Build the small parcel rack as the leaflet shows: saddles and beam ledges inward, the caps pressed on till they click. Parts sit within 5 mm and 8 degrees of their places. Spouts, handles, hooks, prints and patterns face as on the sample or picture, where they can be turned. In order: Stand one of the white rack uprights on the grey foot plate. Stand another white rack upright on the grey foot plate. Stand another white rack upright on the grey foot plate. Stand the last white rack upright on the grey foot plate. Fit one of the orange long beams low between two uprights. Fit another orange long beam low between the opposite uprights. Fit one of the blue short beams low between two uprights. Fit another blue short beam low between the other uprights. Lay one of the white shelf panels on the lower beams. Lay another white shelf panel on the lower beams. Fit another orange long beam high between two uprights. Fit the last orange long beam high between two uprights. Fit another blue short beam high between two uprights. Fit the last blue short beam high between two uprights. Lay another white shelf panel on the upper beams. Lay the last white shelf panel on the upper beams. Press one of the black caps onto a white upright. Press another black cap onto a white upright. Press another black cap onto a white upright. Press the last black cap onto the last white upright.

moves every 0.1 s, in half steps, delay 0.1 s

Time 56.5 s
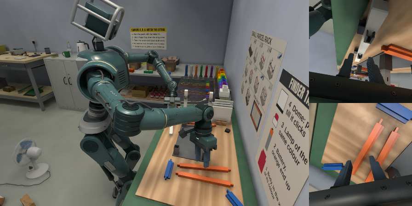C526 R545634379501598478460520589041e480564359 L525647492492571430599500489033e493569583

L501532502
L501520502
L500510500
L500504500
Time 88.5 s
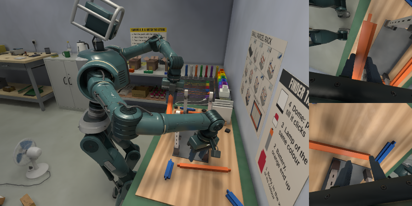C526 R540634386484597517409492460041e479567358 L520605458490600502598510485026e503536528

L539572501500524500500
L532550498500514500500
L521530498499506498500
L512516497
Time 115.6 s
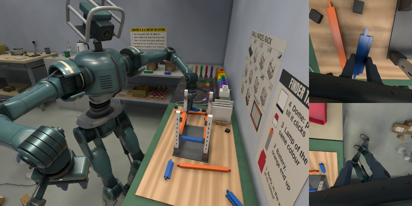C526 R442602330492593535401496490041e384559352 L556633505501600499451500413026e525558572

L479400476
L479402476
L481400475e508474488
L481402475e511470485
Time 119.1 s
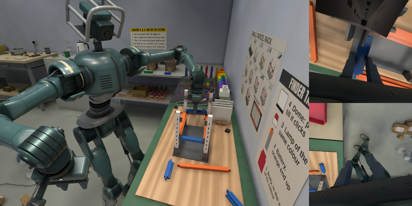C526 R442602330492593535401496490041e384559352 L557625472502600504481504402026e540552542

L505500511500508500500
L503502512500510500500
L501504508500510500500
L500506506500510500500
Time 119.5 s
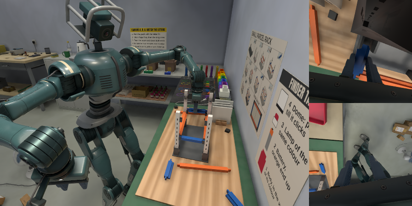C526 R442602330492593535401496490041e384559352 L558625474502600504476504403026e540552544

L500508504
L501512502
L500514500
L500512500
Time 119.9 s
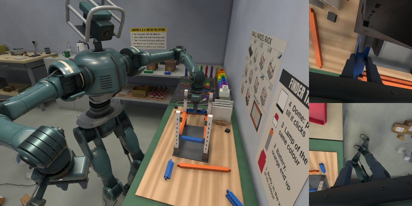C526 R442602330492593535401496490041e384559352 L558627475502600504471504404026e540553544

L500508500
L500506500
hold
hold
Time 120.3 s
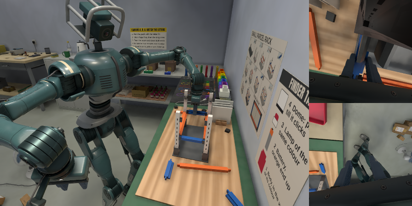C526 R442602330492593535401496490041e384559352 L558629475502600504471504404026e540554544

hold
L500500500500500500515
hold
hold
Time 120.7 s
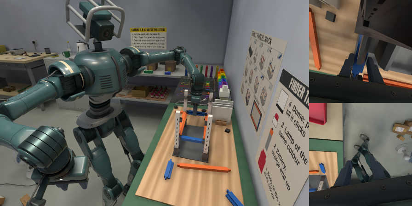C526 R442602330492593535401496490041e384559352 L558629475502600504471504404040e540554544

hold
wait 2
L500492500
L499484498
L498472496
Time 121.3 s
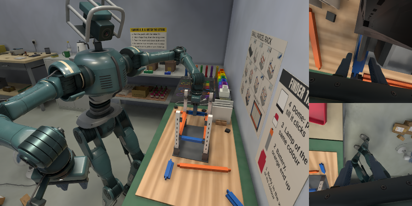C526 R442602330492593535401496490041e384559352 L558628475502600504471504404041e540554544

L501460497
L506452510
L516448528500500500481
L530450550498498501500e482486544
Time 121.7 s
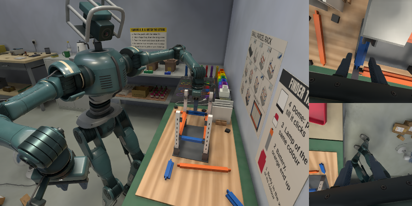C526 R442602330492593535401496490041e384559352 L559619476502600504471504404040e539551546

L546454563e479490548
L561466563498496501500e481494538
L576478557498496501500
L586486551498496501500
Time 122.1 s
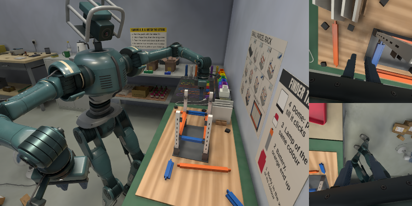C526 R442602330492593535401496490041e384559352 L573610491502600502474502404022e535549556

L588494546498496501500
L586512540
L586530534499498498500
L580542530
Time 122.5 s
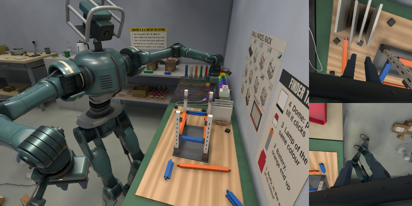C526 R442602330493593535401496490041e384559352 L592612500501600500476500403022e537551552

L566546523
L545540514
L524532505
L509522501
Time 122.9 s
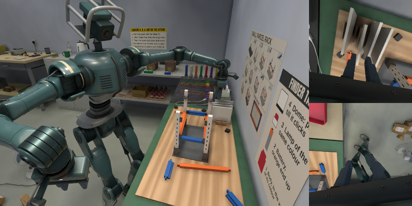C526 R442602330492593535401496490041e384559352 L602620504501600500476501403022e540555545

L502512499
L500504500
L500502500
hold
hold
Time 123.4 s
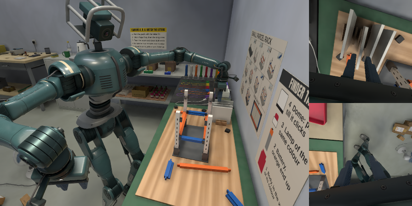C526 R442602330492593535401496490041e384559352 L603622504502600500476501403022e540556545

L500506500498498501500
L500516500
L500528500
L500536500500498500500
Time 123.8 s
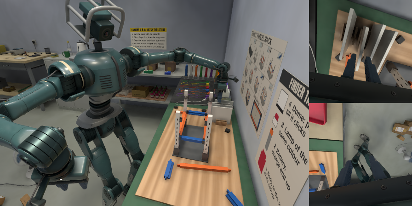C526 R442602330492593535401496490041e384559352 L603625504501600500477500403022e540557545

L500534500
L501528502
L500518500
L500510500
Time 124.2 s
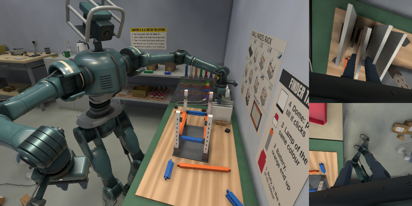C526 R442602330492593535401496490041e384559352 L603632504501600500478500402022e540559544

hold
hold
L500500500500500500478
hold
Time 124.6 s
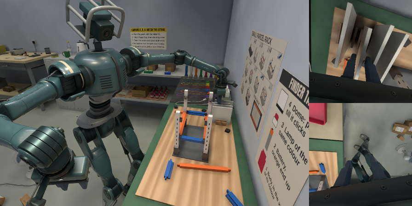C526 R442602330492593535401496490041e384559352 L603632504501600500478500402021e540560544

hold
hold
hold
L500496500
L500492500e502490499
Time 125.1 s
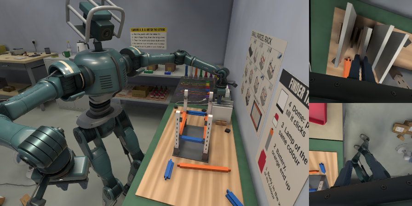C526 R442602330492593535401496490041e384559352 L603632504501600499478500402006e540560544

L500480500
L500468500
L498460501
L500456500
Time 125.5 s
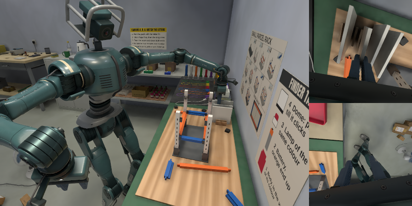C526 R442602330492593535401496490041e384559352 L603626504501600500478500402006e540556545

L500466500
L499480498
L500490500
hold
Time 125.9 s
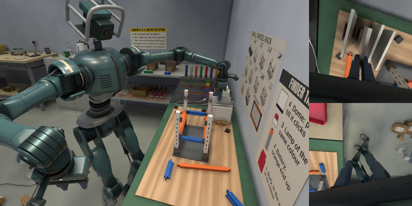C526 R442602330492593535401496490041e384559352 L603621504501600500478500402006e540555545

hold
hold
L498486501
L495466504
L490438508
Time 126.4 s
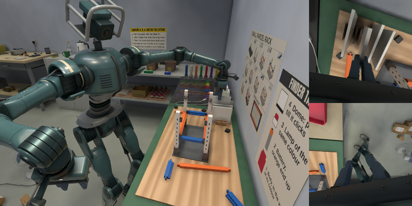C526 R442602330492593535401496490041e384559352 L603619504501600500478500402006e539554546

L486414514
L484400518
L484398518
L485396517e488466512
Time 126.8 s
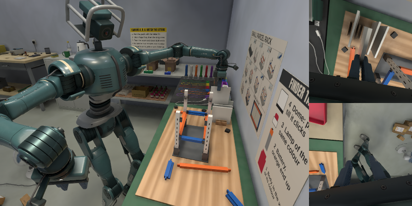C526 R442602330492593535401496490041e384559352 L599599508502600500478500402006e536547552

L484396513e491462504
L476404504498502501500e491466504
L467418488496502502500
L452440462493502505500
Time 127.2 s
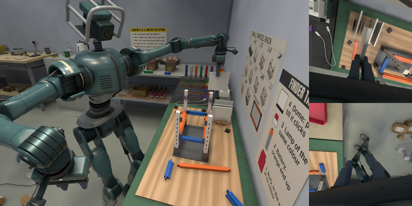C526 R442602330492593535401496490041e384559352 L596580510501600499478499403006e535541553

L440460438490502506500
L434470425487502505500
L430472421485502506500
L428474420485502506500
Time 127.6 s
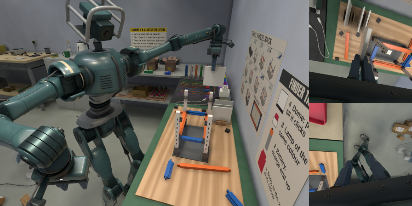C526 R442602330492593535401496490041e384559352 L581569496497600491476490403006e534539553

L427474418485504506500e501486491
L429474417485504506500e501482487
L427474418485502506500e503484481
L428474420485502506500e504486479
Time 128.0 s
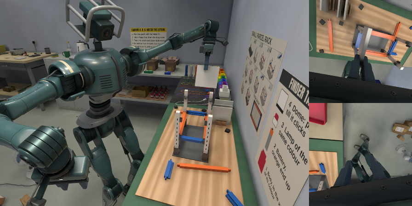C526 R442602330492593535401496490041e384559352 L567564480493598482474480405006e534536551

L430476421485502506500e506486474
L437488420485502506500e507490471
L450508426487502505500e508496473
L466538430491502504500
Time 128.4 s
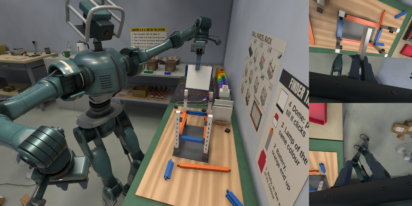C526 R442602330492593535401496490041e384559352 L550560461488595470474468409006e535533544

L482564436493502503500
L490582439493502503500
L494588440493500503500
L494588440494500502500
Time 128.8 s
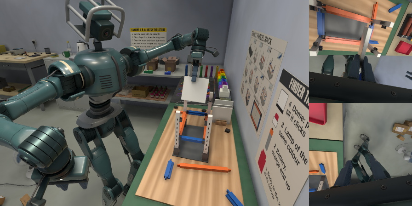C526 R442602330492593535401496490041e384559352 L546572448485593466474463411006e538537539

L495588441494502502500e513526464
L495584446494502500500
L495576452494500500500
L498558468
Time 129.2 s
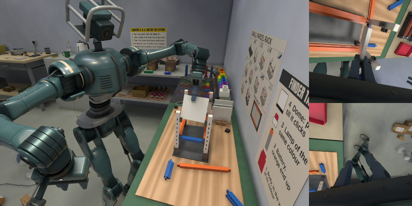C526 R442602330492593535401496490041e384559352 L544591435483591462473459413006e541543531

L499540483
L501522493
L499512498
L500504500
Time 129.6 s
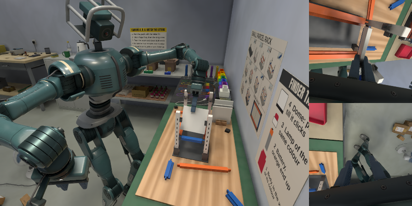C526 R442602330492593535401496490041e384559352 L544601430483590461474457413006e543548527

hold
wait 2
L500500500
L500504500
L499510498498500501500
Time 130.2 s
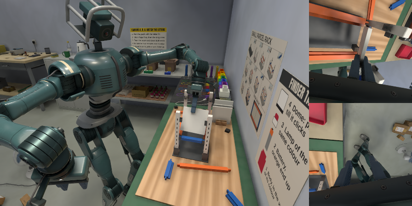C526 R442602330492593535401496490041e384559352 L544601430483590461474457413006e543548527

L499512498
L501510497
L503508497
L501506497499500498500
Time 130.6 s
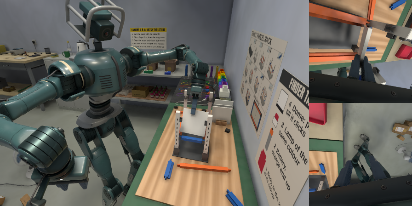C526 R442602330492593535401496490041e384559352 L544604430483590460474457414006e543549526

L499504498498498496500
L497502499498498496500
L495502498498498496500
L494504496498498496500
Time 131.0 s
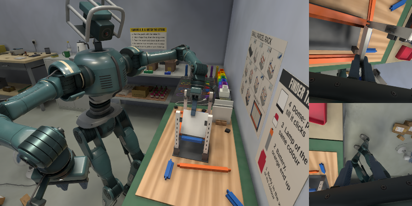C526 R442602330492593535401496490041e384559352 L544605429485590459474457414006e543549526

L492504497498498496500
L493502494
L496502491
L497502493
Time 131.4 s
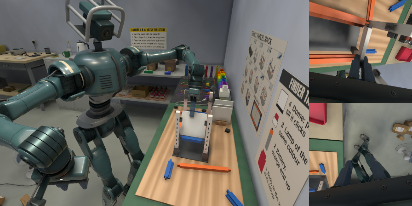C526 R442602330492593535401496490041e384559352 L542606428487590458474457414006e543549526

L498500496
L499498498
hold
hold
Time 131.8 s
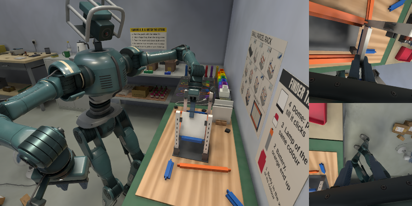C526 R442602330492593535401496490041e384559352 L542606427487590459474457414006e543549525

L500500500500500500510
hold
hold
hold
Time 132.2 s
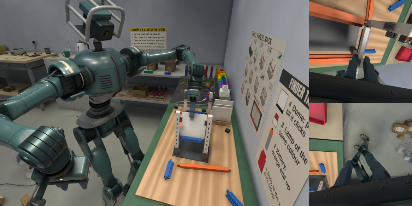C526 R442602330492593535401496490041e384559352 L542606427487590459474457414016e543549525

L501500502500500500530
L501502508
L505506517
L509510527e497496525
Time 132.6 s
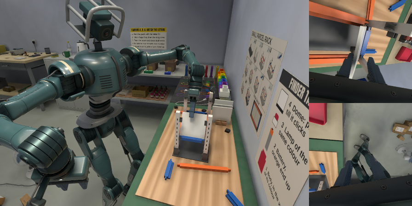C526 R442602330492593535401496490041e384559352 L542607429487590459474457414043e543549527

L509518531e497500529
L509526531
L507534527
L507538523
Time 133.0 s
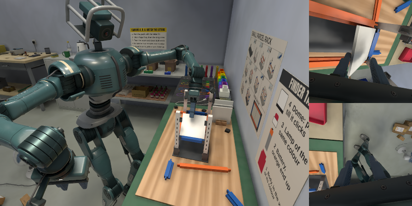C526 R442602330492593535401496490041e384559352 L544612435487590459474457414047e542551532

L505542517
L503540512
L501536508
L502532506
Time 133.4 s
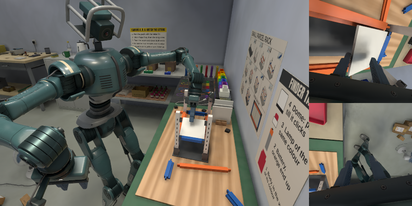C526 R442602330492593535401496490041e384559352 L545621438487590459474457414047e542555534

L502530504
L501524502
L501518502
L502514504
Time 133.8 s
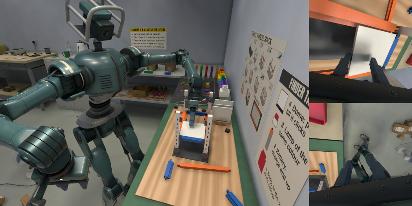C526 R442602330492593535401496490041e384559352 L546626439487590459474457414047e542557534

L502506506
L504498509
L503488512
L503476512
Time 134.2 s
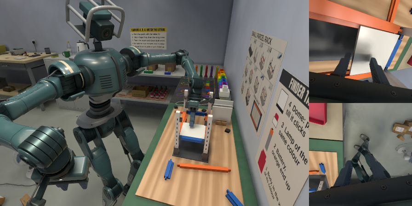C526 R442602330492593535401496490041e384559352 L546626441487590459474457414046e542557536

L504472509
L503476507
L502486506
hold
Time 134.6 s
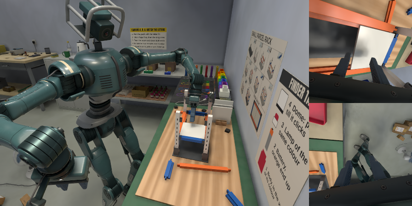C526 R442602330492593535401496490041e384559352 L547621443488590459474457414046e542556538

hold
hold
L501490508502500499475
L507476521504500498500
L516454539507500497500e491472525
